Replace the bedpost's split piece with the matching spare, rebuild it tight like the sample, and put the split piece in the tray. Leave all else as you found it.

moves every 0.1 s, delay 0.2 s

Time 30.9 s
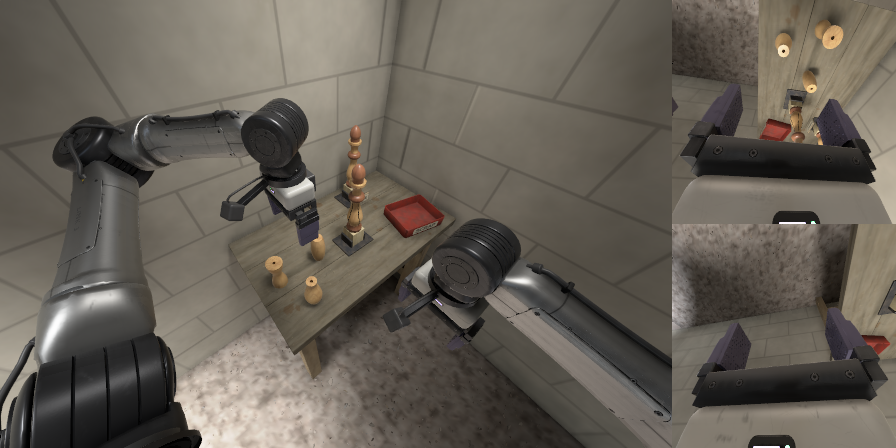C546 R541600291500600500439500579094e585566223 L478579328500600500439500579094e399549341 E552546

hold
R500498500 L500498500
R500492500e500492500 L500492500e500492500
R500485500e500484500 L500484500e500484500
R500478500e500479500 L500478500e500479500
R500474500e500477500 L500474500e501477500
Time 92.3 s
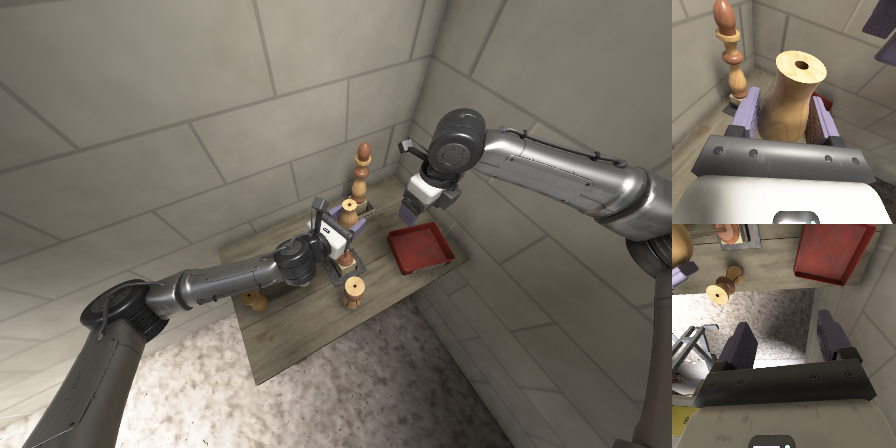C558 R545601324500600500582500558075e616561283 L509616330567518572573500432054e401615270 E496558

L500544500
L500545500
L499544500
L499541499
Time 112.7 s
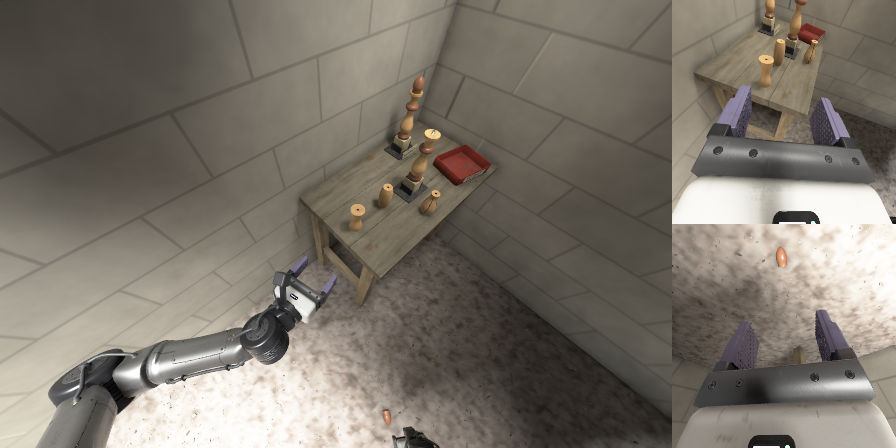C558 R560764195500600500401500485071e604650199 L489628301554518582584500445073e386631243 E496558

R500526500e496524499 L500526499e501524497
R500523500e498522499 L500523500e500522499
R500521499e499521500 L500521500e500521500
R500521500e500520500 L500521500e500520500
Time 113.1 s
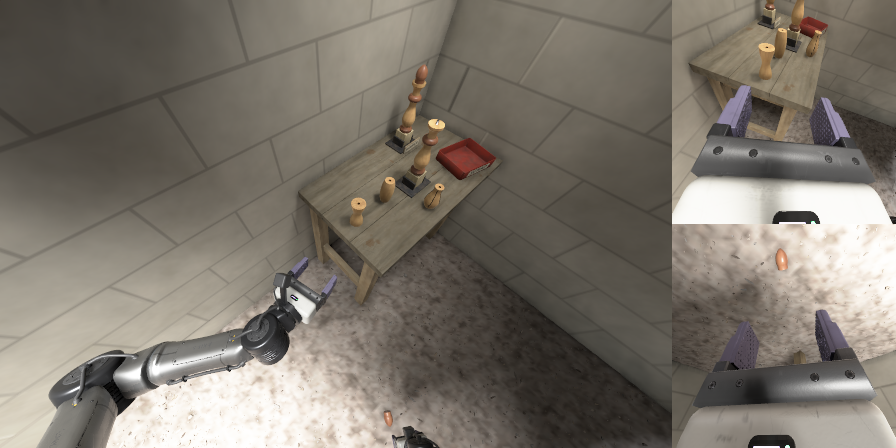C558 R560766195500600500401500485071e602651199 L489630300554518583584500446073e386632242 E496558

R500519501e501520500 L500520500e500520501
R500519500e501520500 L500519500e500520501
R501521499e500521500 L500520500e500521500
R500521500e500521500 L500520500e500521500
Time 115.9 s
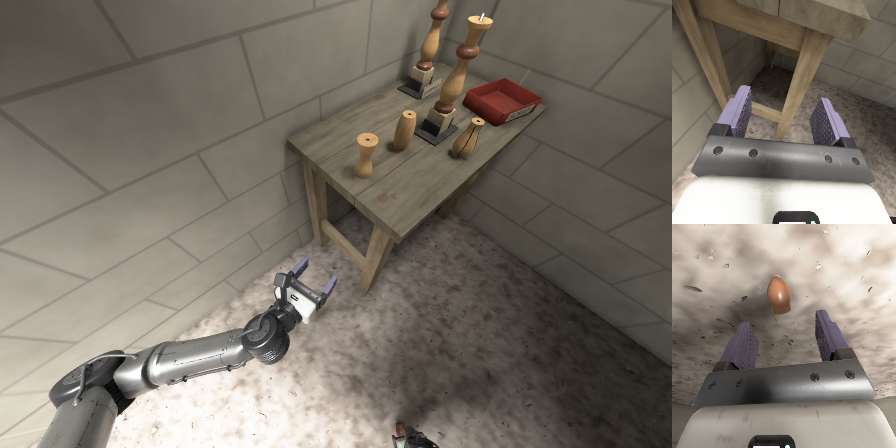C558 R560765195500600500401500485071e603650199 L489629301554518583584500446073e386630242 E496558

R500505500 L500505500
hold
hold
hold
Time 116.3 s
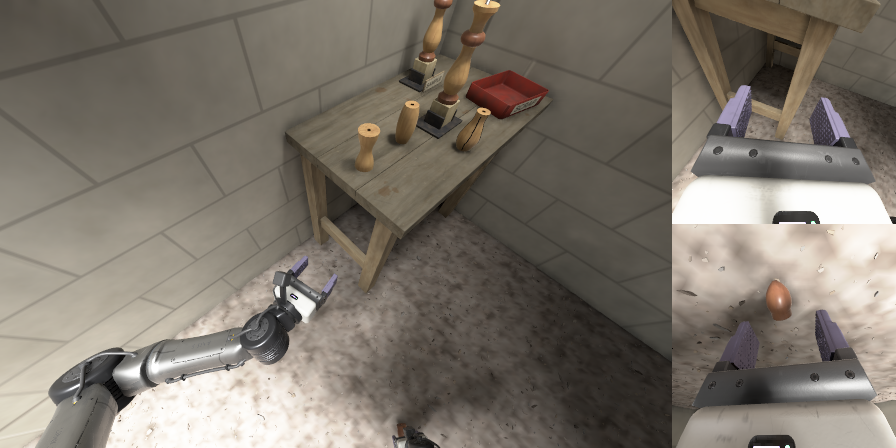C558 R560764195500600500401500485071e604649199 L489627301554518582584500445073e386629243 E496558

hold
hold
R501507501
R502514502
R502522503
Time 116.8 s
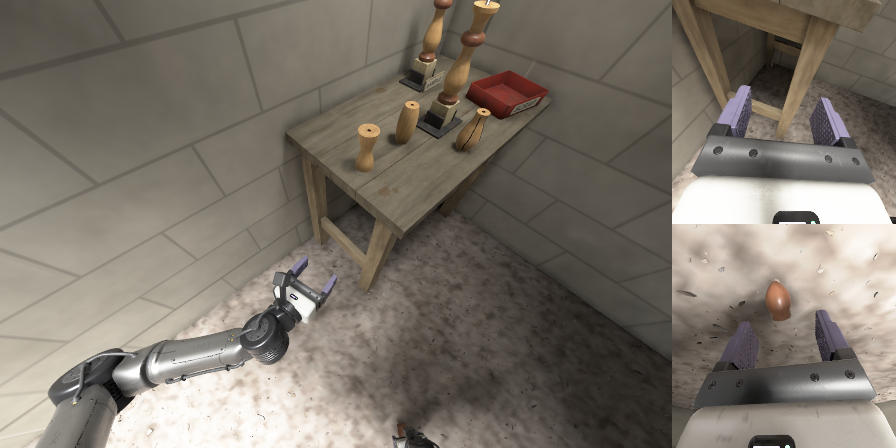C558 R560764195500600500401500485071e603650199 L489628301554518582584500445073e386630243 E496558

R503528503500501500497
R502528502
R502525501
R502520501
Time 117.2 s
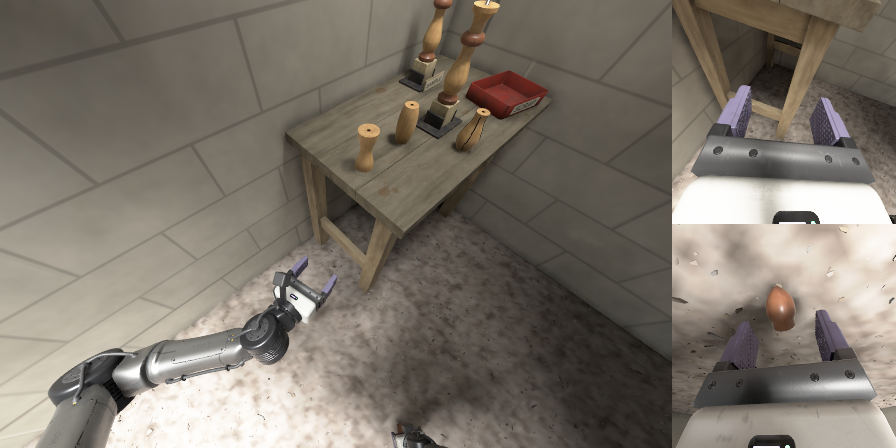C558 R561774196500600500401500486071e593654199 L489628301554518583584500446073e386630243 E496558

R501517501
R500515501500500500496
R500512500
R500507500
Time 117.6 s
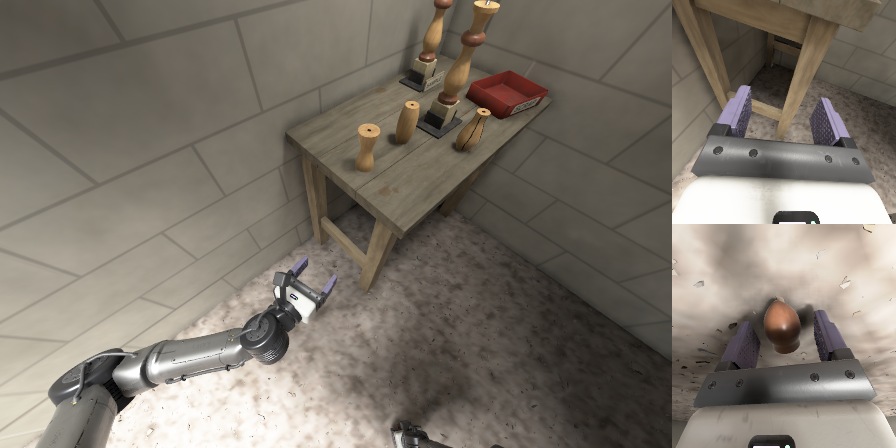C558 R562783196500600500401500486064e581658200 L489628301554518583584500446073e386630243 E496558

hold
hold
R502500500500500500460
R501500500500500500460
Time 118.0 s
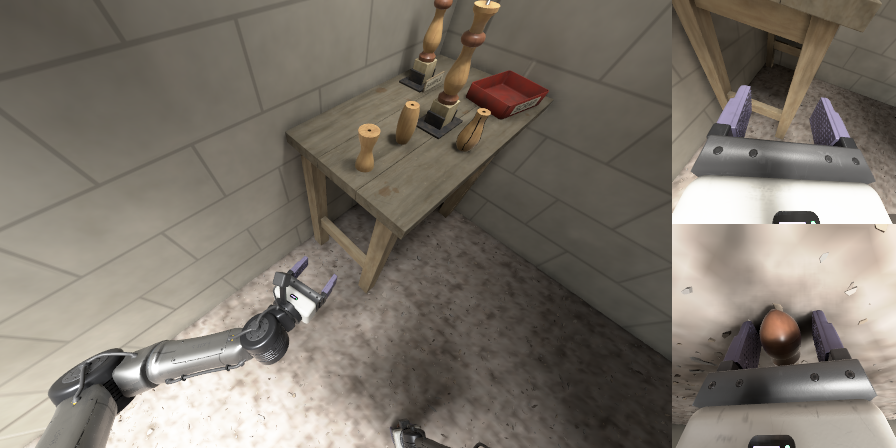C558 R561786196500600500401500486064e577659200 L489628301554518583584500446073e386630243 E496558

R499500500500500500460 L500500500
R499500499500500500460
R500500499500500500490
R500500500500500500490
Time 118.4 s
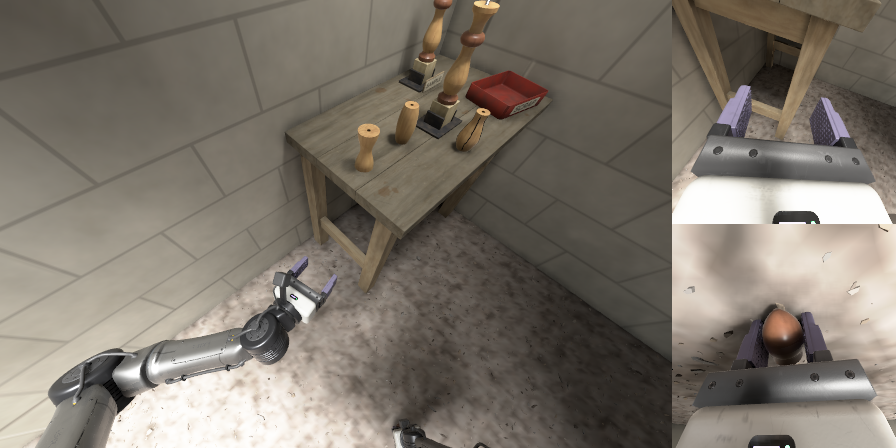C558 R562786196500600500401500486041e577659200 L489628301554518583584500446073e386630243 E496558

R500500500500500500490
hold
R500500500
hold
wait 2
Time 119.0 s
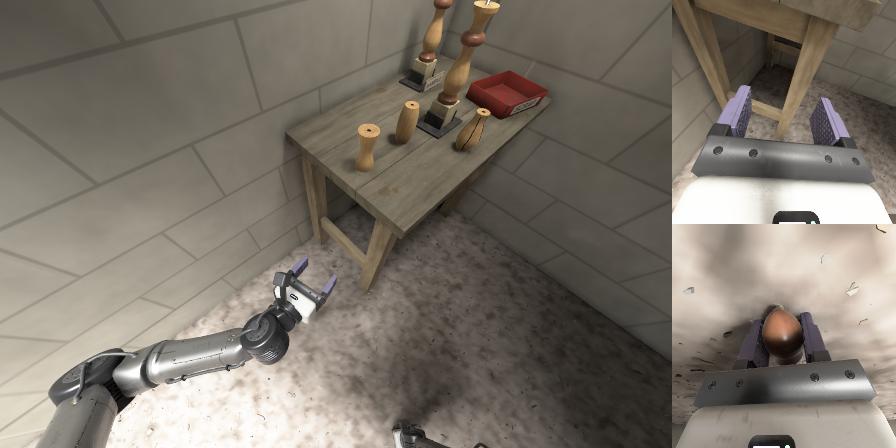C558 R561786196500600500401500486040e577659200 L489628300554518582584500445073e386630243 E496558

hold
R500491500
R500481500e539491501
R502469499e550486502
R503461500500500500500
R502455500
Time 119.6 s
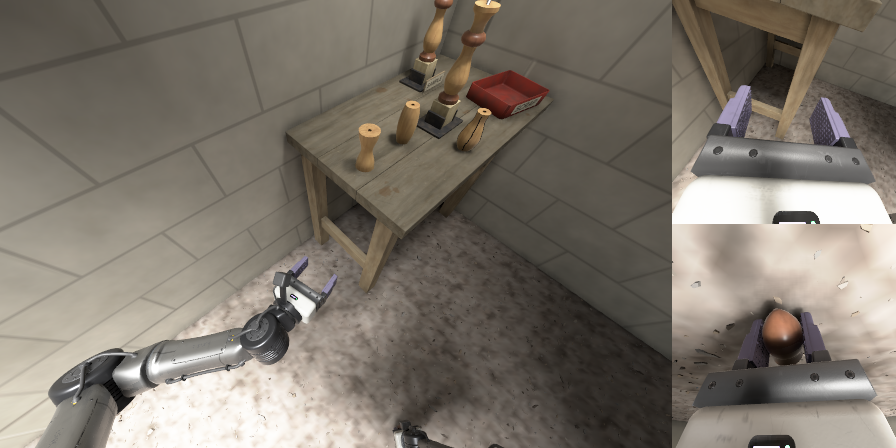C558 R561780196500600500401500486040e585657200 L489628300554518582584500445073e386630243 E496558

R499454500
R498462500
R498474500
R499486501e510494503
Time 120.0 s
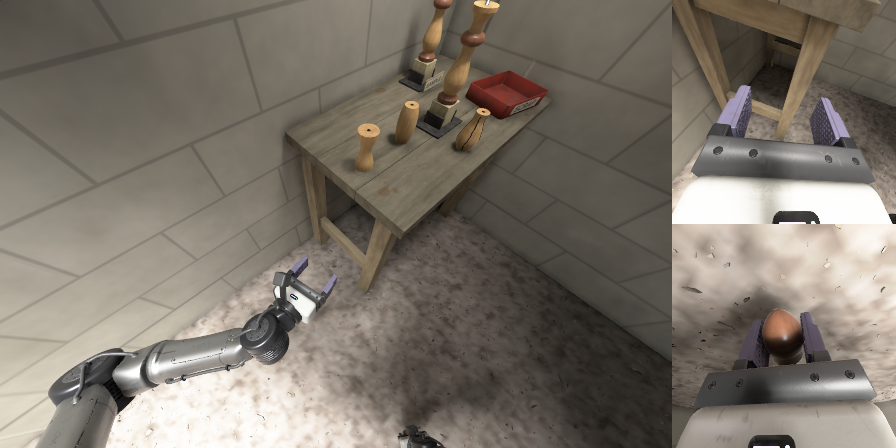C558 R562759196500600500401500486040e609646199 L489628300554518582584500445073e386630243 E496558

hold
hold
hold
hold
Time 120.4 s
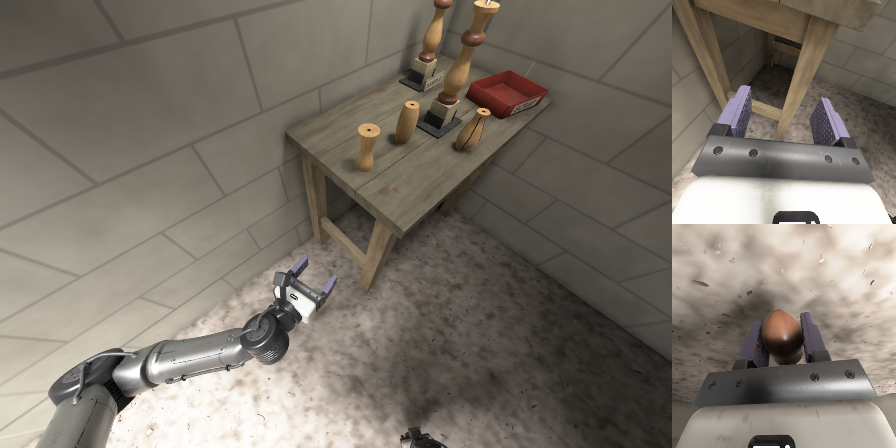C558 R562755196500600500401500486040e611645200 L489628301554518583584500445073e386630243 E496558

hold
hold
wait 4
R500497501e500497501 L500497500e500497500
R500493501e500493501 L500493500e500493500
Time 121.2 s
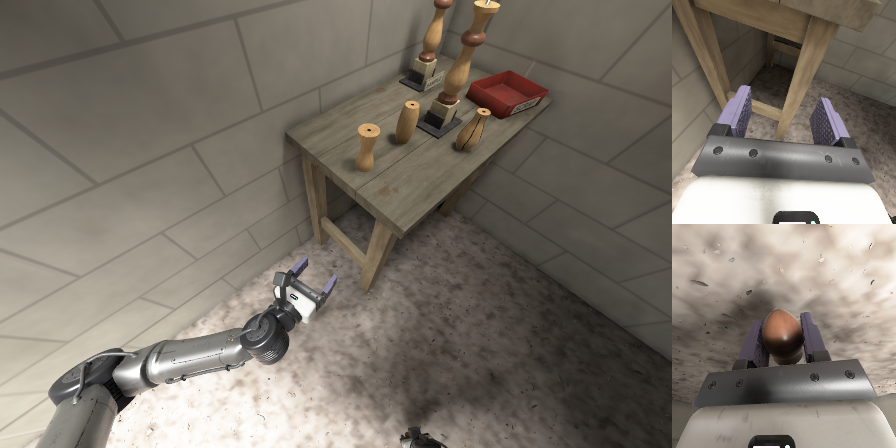C558 R562755196500600500401500486040e611645200 L489628300554518582584500445073e386630243 E496558

R500489500e500489500 L500489500e500489499
R500486500e499485500 L500486500e500485499
R500482500e499481500 L500482500e500481500
R500478500e501479500 L500478500e500479501
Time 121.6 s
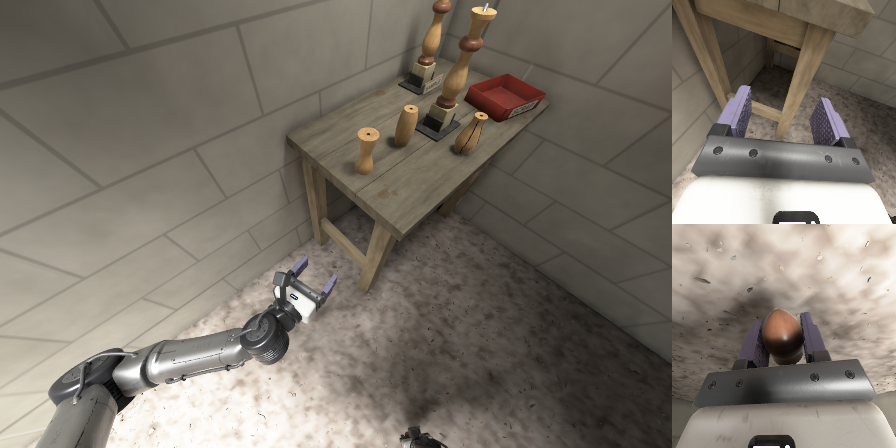C558 R562755197500600500401500486040e612645200 L489627300554518583584500445073e386630243 E496558

R500475500e503478499 L500475500e500478502
R500475500e503477499 L500475500e500478502
R500476500e502478500 L500477500e500478501
R500479500e500479500 L500479500e500479501
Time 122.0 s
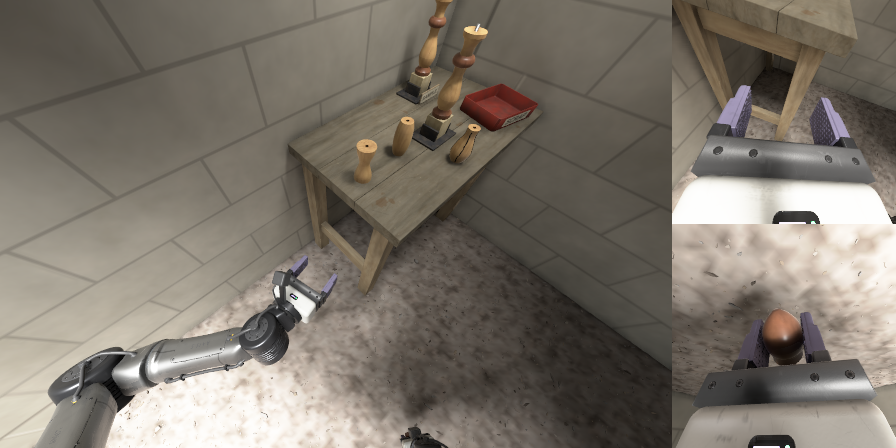C558 R561754197500600500401500486040e612644200 L489626300554518583584500446073e386629243 E496558

R500480500e500480500 L500479500e500479500
R500480500e500480500 L500479501e500480500
R500480500e500480500 L500480501e500480500
R500481500e499481500 L500482500e500481499
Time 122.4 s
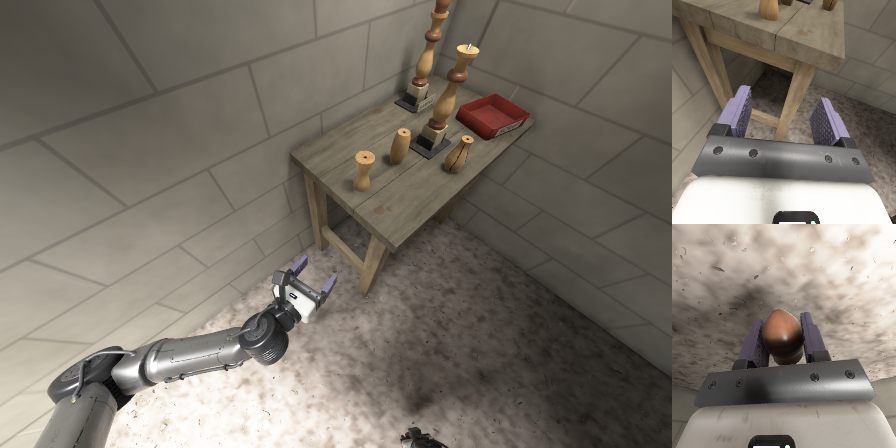C558 R561754197500600500401500486040e613644200 L489626301554518582584500445073e386629244 E496558

R500480500e500480500 L500481500e500480500
R500480500e500480500 L500480500e500480500
R500481500e499480500 L500480500e500480500
R500480500e500480500 L500480500e500480500
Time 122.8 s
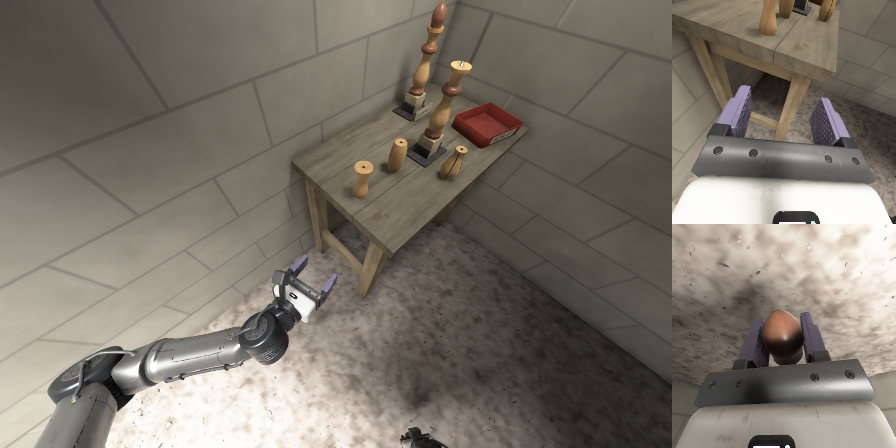C558 R561754197500600500401500486040e613644200 L489626301554518583584500446073e386629244 E496558

R500479500e501479500 L500480500e500480500
R501480500e500480500 L500480500e500480500
R500481500e499480500 L500481500e500480499
R500479500e500479500 L500479500e500479500
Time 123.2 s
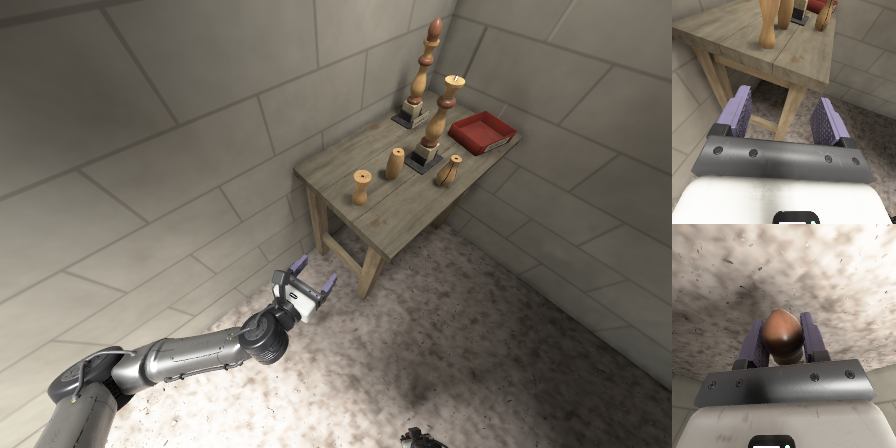C558 R561754197500600500401500486040e613645200 L489626301554518583584500446073e386630244 E496558

R500480500e500480500 L500480500e500480500
R500481500e499481500 L500481500e500481500
R500480500e500480500 L500481500e500480500
R500479500e500479500 L500479500e500479500
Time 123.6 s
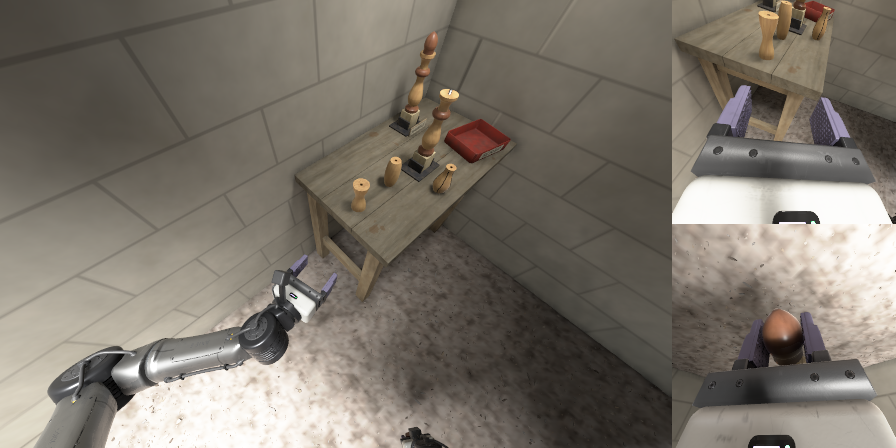C558 R562754197500600500401500486040e612644200 L489626301554518583584500446073e386629244 E496558

R500479500e500479500 L500479500e500479500
R500480500e499480500 L500480500e500480500
R500479500e500480500 L500479500e500480500
R500479500e500480500 L500479500e500480500
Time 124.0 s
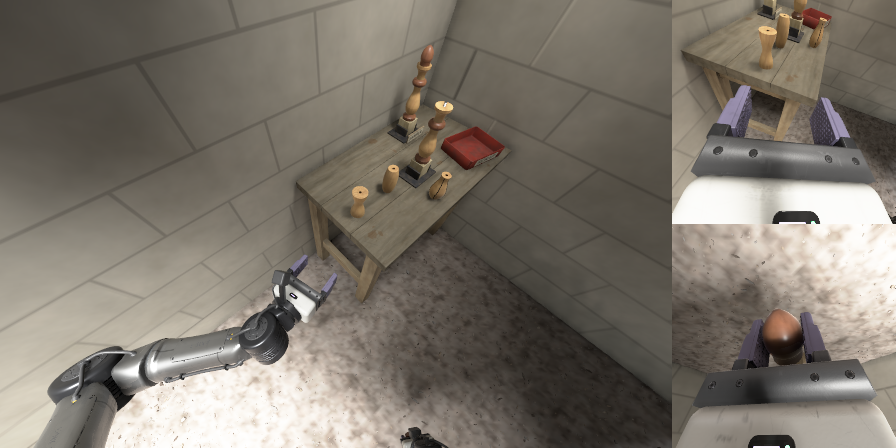C558 R561754197500600500401500486040e612644200 L489626301554518582584500445073e386629244 E496558

R500480500e500480500 L500480500e500480500
R500481500e500480500 L500481500e500480500
R500481500e499481500 L500481500e500480499
R500481500e499480500 L500481500e500480499
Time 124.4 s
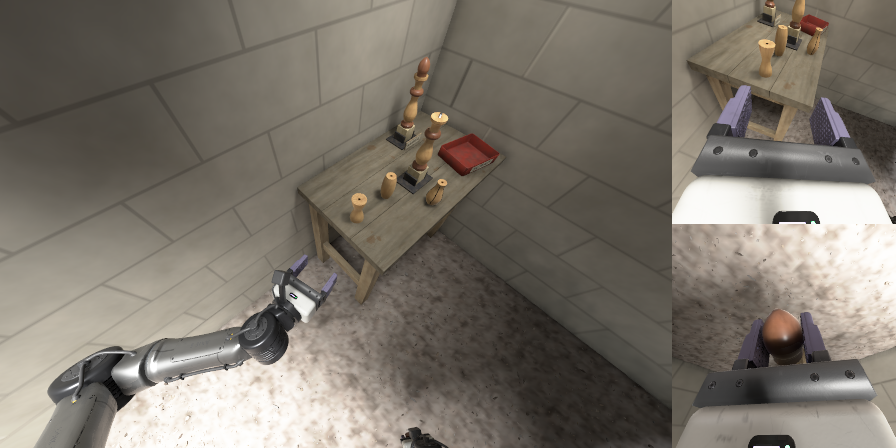C558 R561754196500600500401500486040e613644200 L489626301554518582584500445073e386629244 E496558

R500483500e498481501 L500483500e500481498
R500486500e496483501 L500486500e500483497
R500490500e497488500 L500490500e500488498
R500494500e499493500 L500494499e500493500
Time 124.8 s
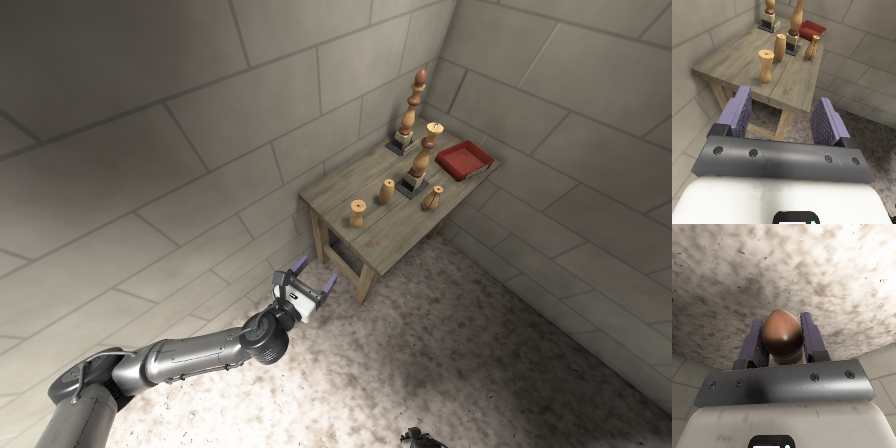C558 R562755197500600500401500486040e611645200 L489627301554518582584500445073e386630243 E496558

R500497500
hold
hold
hold
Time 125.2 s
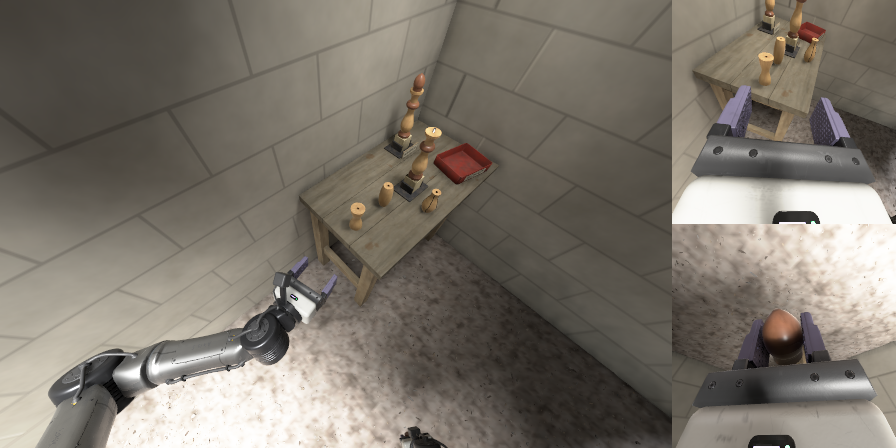C558 R562756197500600500401500486040e611645200 L489628300554518582584500445073e386630243 E496558

R499499500 L500499501 B501499500
B504496500
B508490500
B513482500
B519476500
B524470500
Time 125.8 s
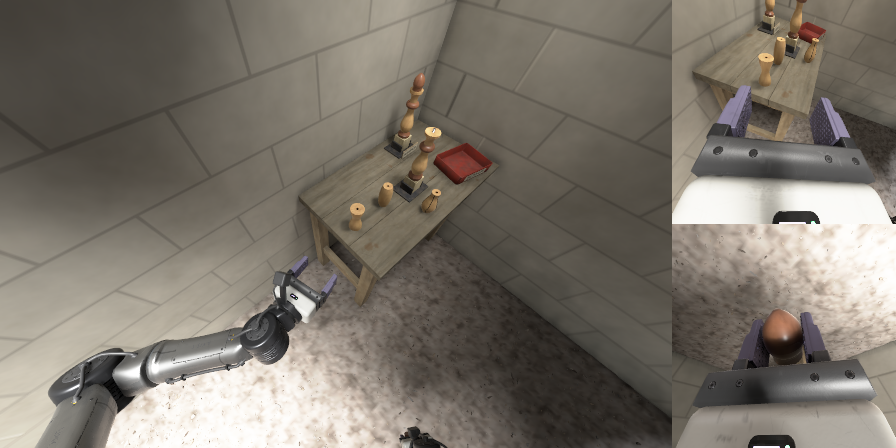C558 R561756196500600500401500486040e612645200 L489628301554518582584500445073e386629243 E496558

B527464500
B531459500
B534455499
B537451499
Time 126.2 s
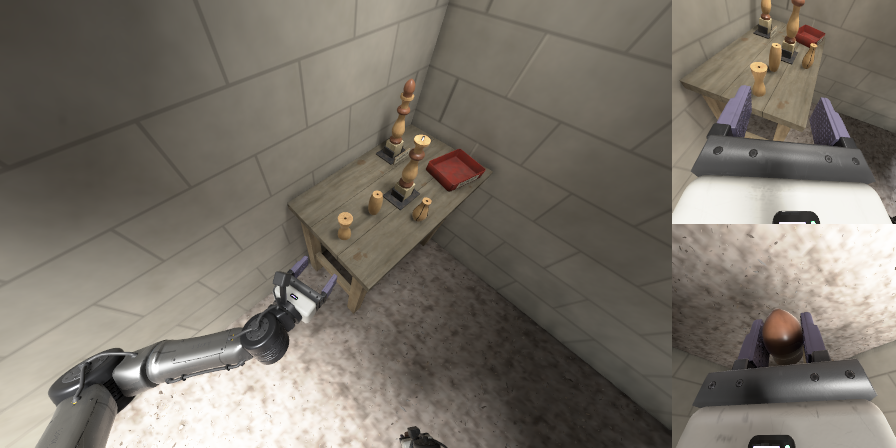C558 R561756197500600500401500486040e614645202 L489628301554518582584500445073e388630245 E496558

B540448500
R501500502 B541446500
B542445500
B543445499
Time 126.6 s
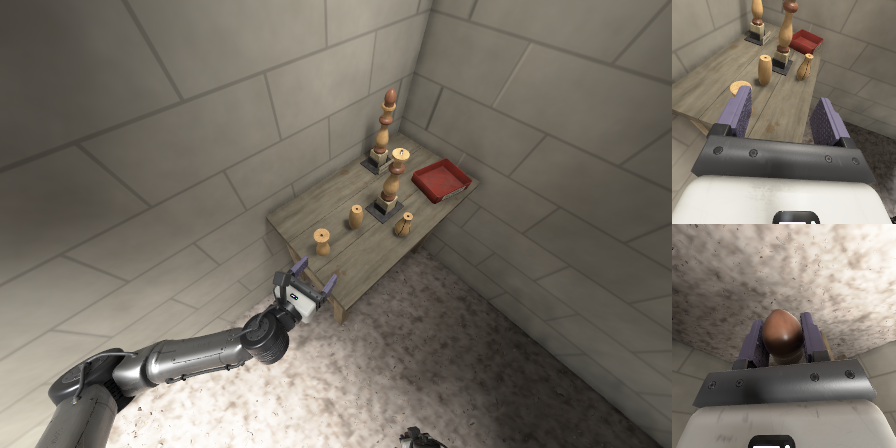C558 R561756196500600500401500486040e611645200 L489628301554518582584500445073e386630243 E496558

B542444499
B541445500
B540448500
B538451500
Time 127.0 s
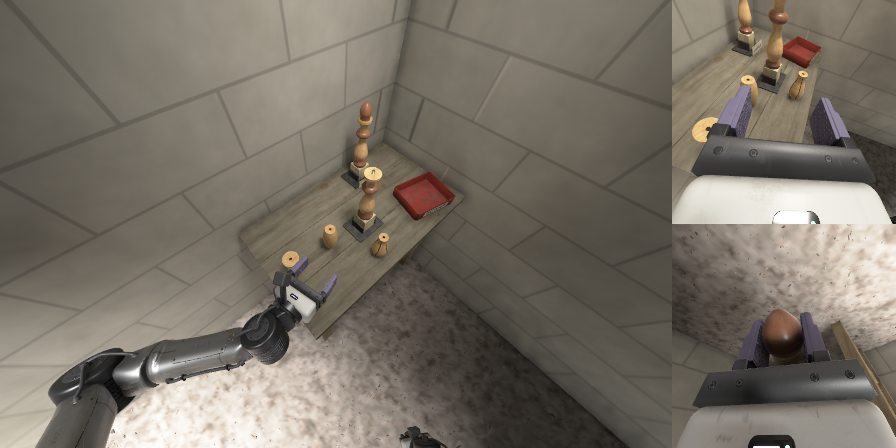C558 R561756197500600500401500486040e614645202 L489628301554518583584500445073e389630245 E496558

B536454500
B532458500
B528462499
B524468499
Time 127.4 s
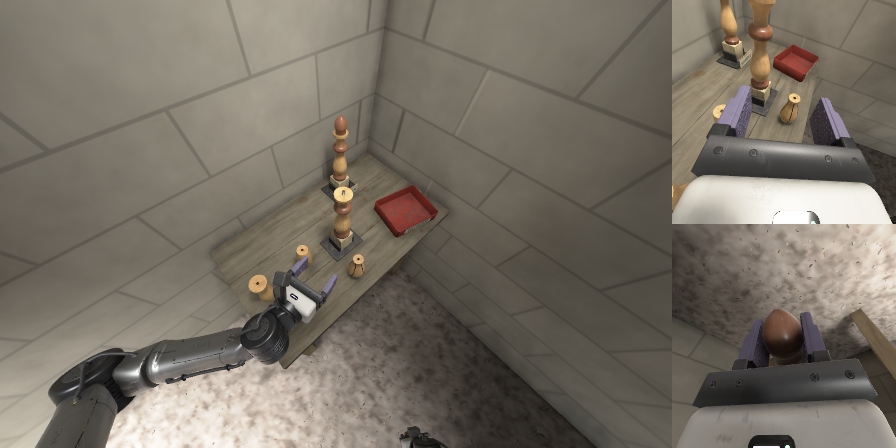C558 R561756197500600500401500486040e613645201 L489628301554518583584500446073e388630244 E496558

B521474500
B516481500
B510487500
B504493500
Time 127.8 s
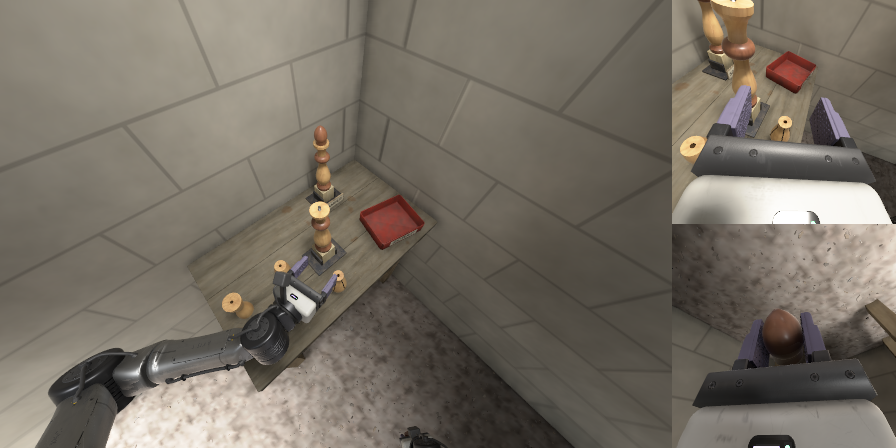C558 R562756197500600500401500486040e611645200 L490628301554518583584500446073e386630243 E496558

L499501497
hold
hold
hold
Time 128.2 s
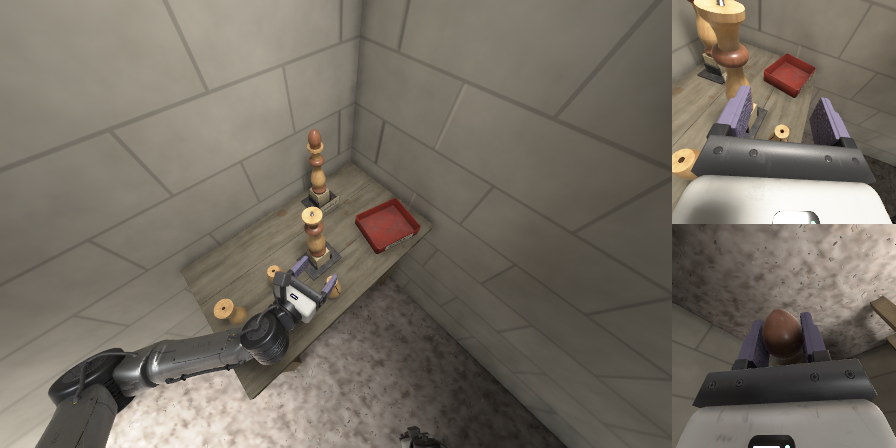C558 R562756196500600500401500486040e611645200 L489628301554518582584500446073e386629243 E496558

hold
hold
hold
hold
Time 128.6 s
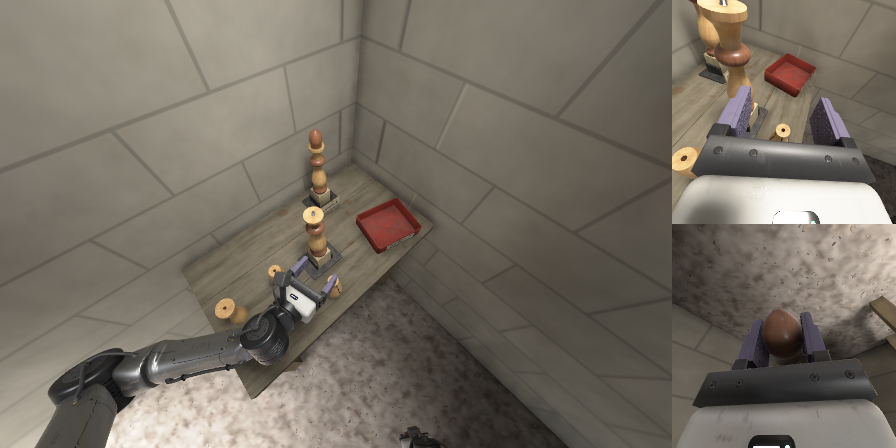C558 R561756197500600500401500486040e611645200 L489628301554518582584500445073e386630243 E496558

hold
R500499501 L500499500
R499494506 L496495502501501499500
R498487513500498500500 L490490505502502499503
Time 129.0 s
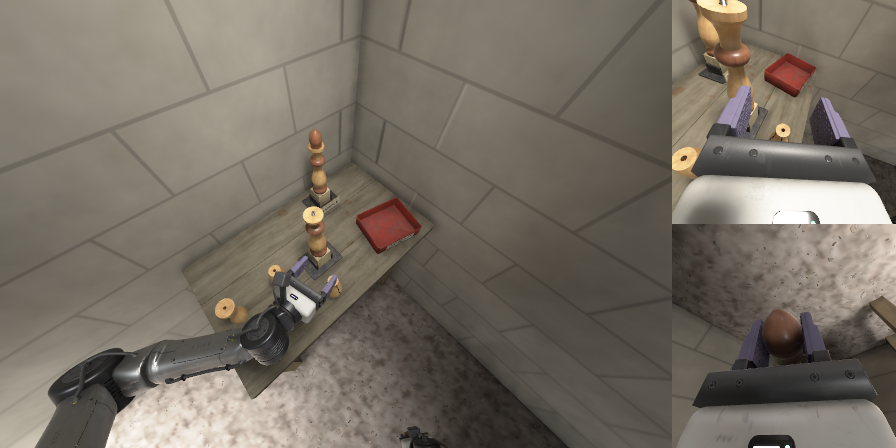C558 R561756197500600500401500486040e611645200 L489628301554518582584500445073e386629243 E496558

R496479522501494502500 L483482510503503498500
R494472529503488504500 L477476513505504496505
R492463539505480506500 L472470516507507495500
R490455545506473508500e525478537 L469466517508508494500
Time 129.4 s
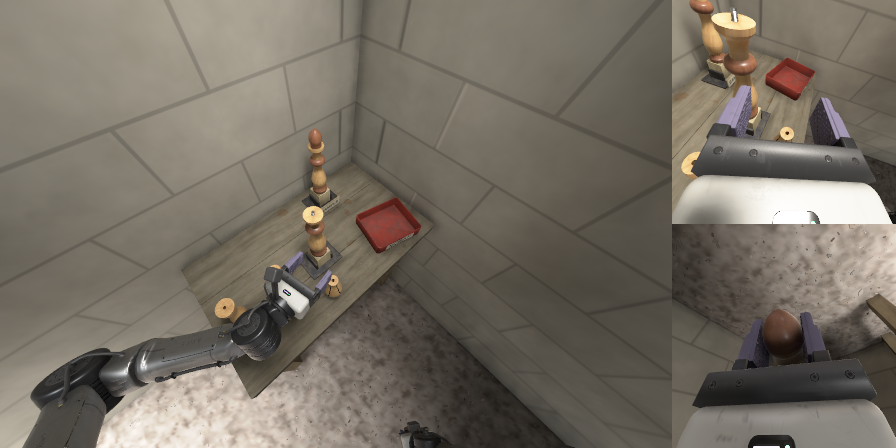C558 R560750202499600501402499482040e615643203 L485623303556515581582500443073e381625243 E496558

R489450551509468509500e525473541 L470467516507507494500
R489448554512464509500 L475473514506505495500
R490448554515461508500 L482480510504503497500
R489448553518460507500 L488487506502502499500
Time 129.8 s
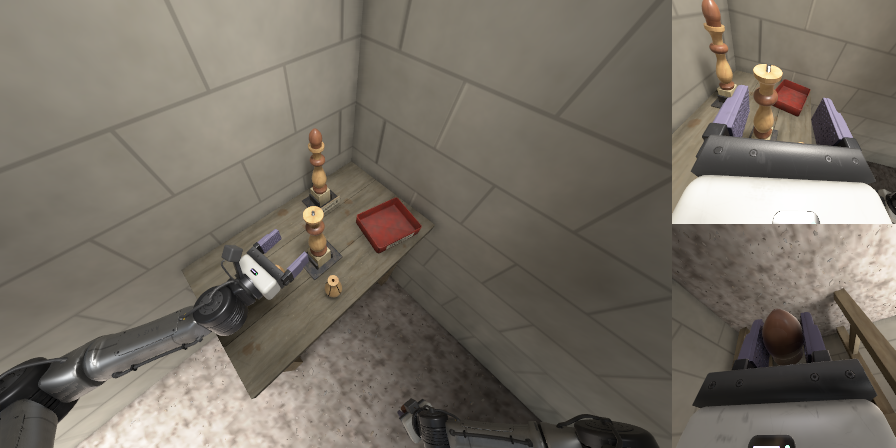C558 R556729224484598509420493441040e628630221 L471608310566500575575500434078e368612237 E496558

R488448552520460506500 L493493503
R488450552523461506500
R488451550525462505500e511468526
R488451547527464503500e509469524
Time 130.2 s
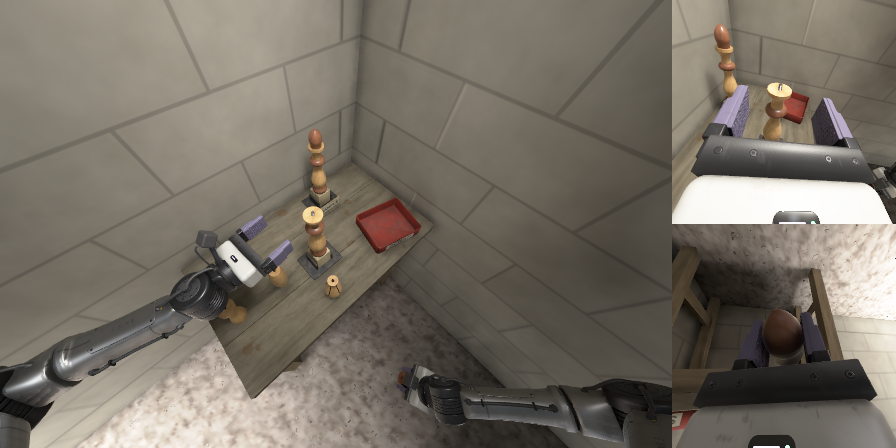C558 R551709244468593519461505408040e633619232 L467603313568497574574500432078e366609236 E496558

R487451547529465501500
R486452546531467501500
R485452545533469500500 L500500500
R484451543535470499500
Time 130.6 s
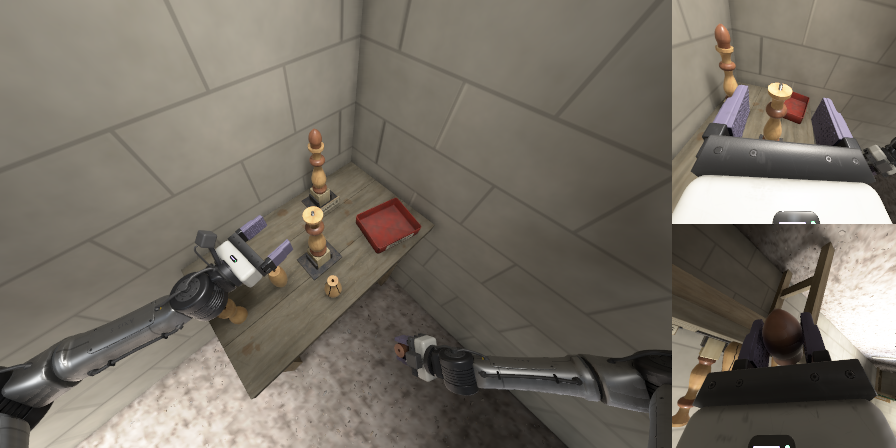C558 R546687265450581531513543410040e637606242 L467603313568497574574500432078e366609236 E496558

R482450543536472498500
R481450542537475498500
R479449541539477497500
R477448539540479496500
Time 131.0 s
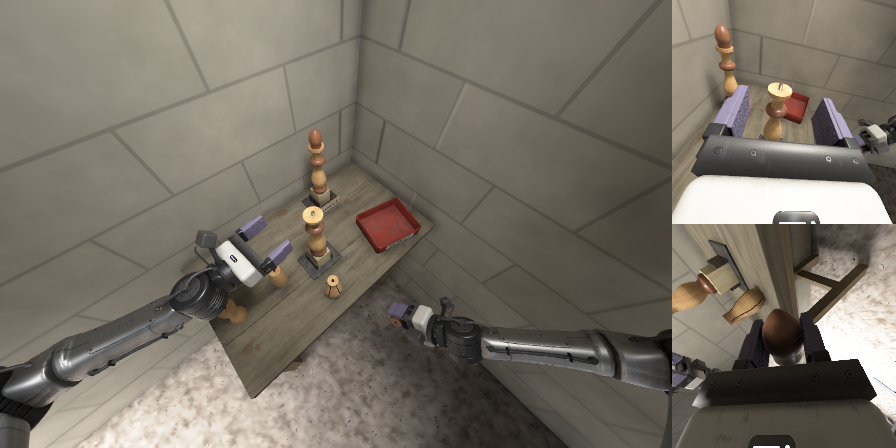C558 R538663287433560544548580465040e638595250 L467603313568497574574500432078e366609236 E496558

R474447538541482496500
R470445537541484496500e488497521
R465443533542487496500e483498526
R461442531542489496500
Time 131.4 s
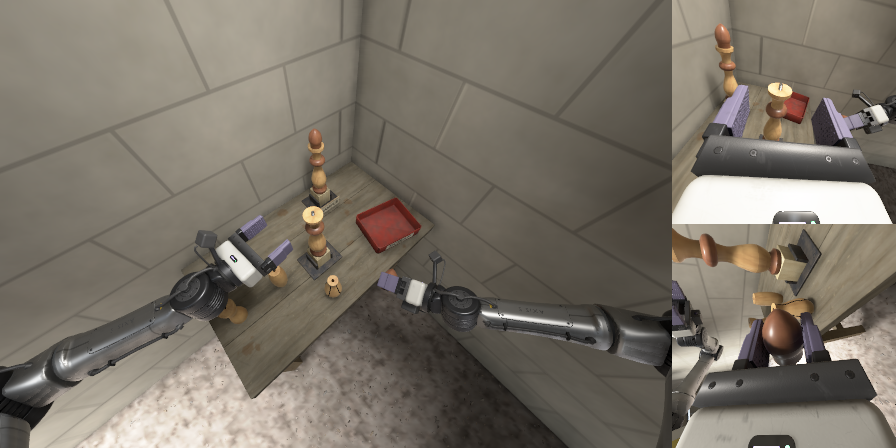C558 R529643302422539550555580523040e636593255 L467603313567497574574500432078e366609236 E496558

R457443528540492496500
R455443526539494496500
R455447525535496496500
R456454524529498496500
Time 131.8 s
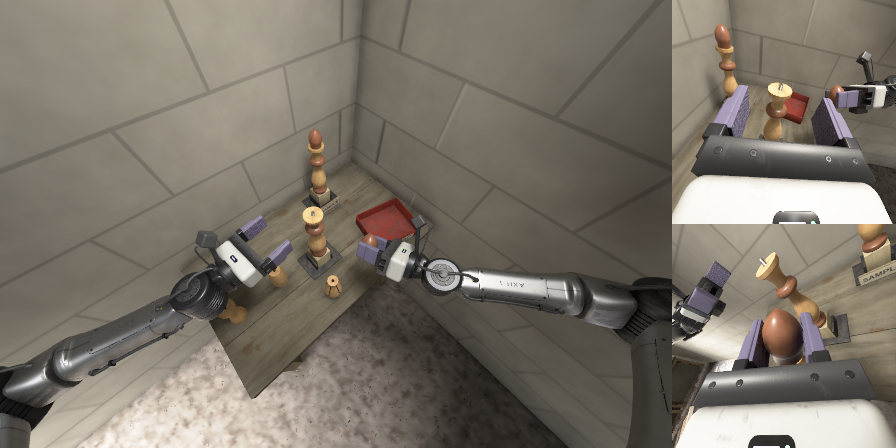C558 R510615317415509551550538577040e623591272 L467604313567497574574500432078e366609236 E496558

R457470523520499498500
R458487522512500499500e460497528
R463500520
R471508516501500500500
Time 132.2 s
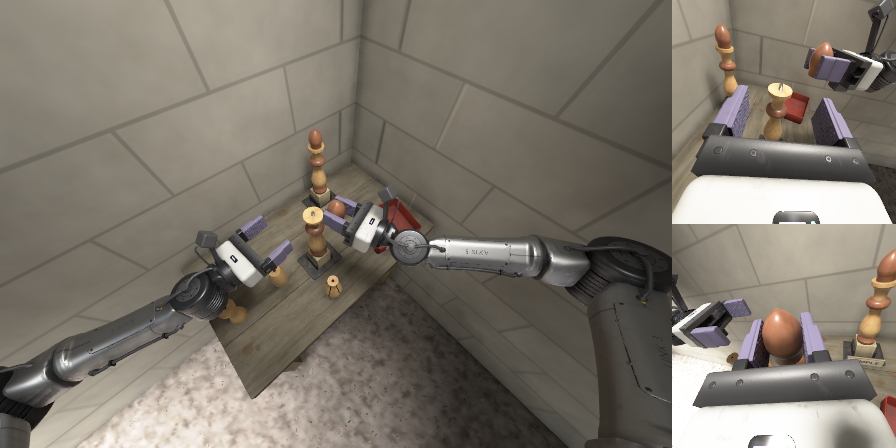C558 R493599326413495549549505587040e611588283 L467604313567497574574500433078e366609236 E496558

R484515510
R494516503
R500511500
hold
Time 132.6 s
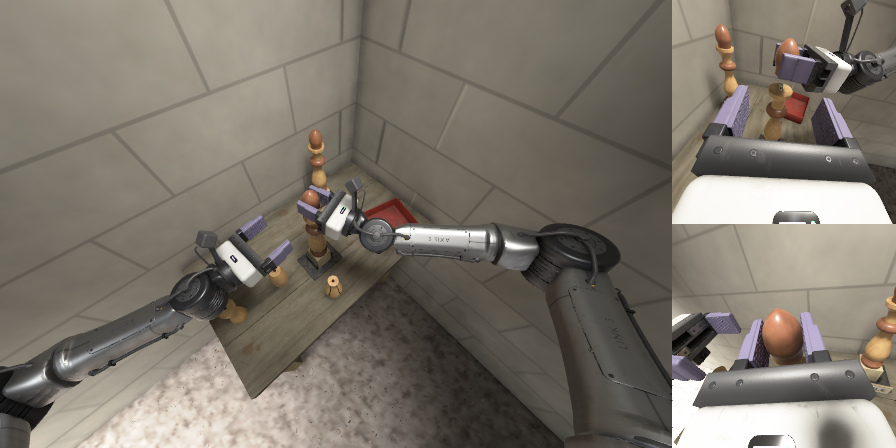C558 R480602334413492549549501587040e598592290 L467604313567497574574500432078e366609236 E496558

hold
hold
R500501500
hold
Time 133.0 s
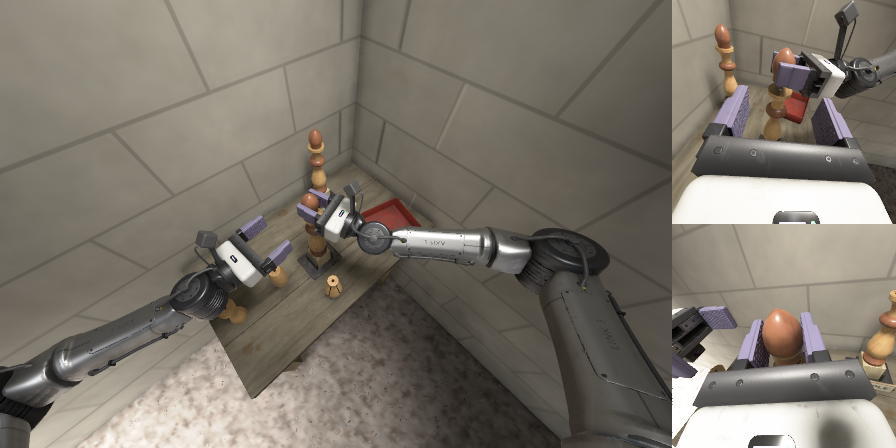C558 R480604334413492549549501587040e598593290 L467604313568497574574500432078e366609236 E496558

hold
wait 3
R500499499
hold
hold
